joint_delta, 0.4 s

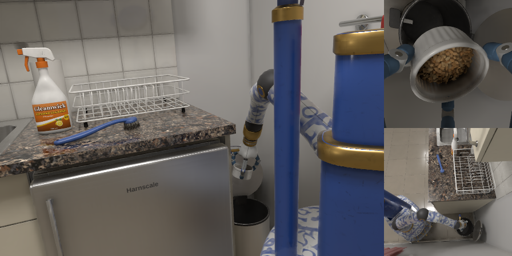R joints -58 49 -26 87 43 32 1, 517 414 595, 23 27 -94, 96 11 26, 84, tips 0 -50 146, 46 26 147, -41 24 146. Torso joints 259. Camera -665 72 1133, 87 43 -26, 42 -90 -8

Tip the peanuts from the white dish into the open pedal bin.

R535573525459651488720485t500516498i481490497m521488495
